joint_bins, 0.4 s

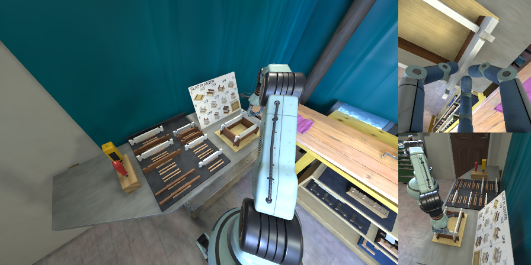R joints 53 48 61 6 68 35, 381 -514 140, 0 0 -100, -1 -100 0, 15, tips 0 -19 144, 10 9 142, -10 9 142. Torso joints 290. Base. Head -36 47. Camera 36 163 691, 55 -40 -73, -59 -81 0

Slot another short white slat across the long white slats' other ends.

123 93 155 128 134 81 55 128 125 130 134 129 131 121 130 131 128 128 128 128 128 128
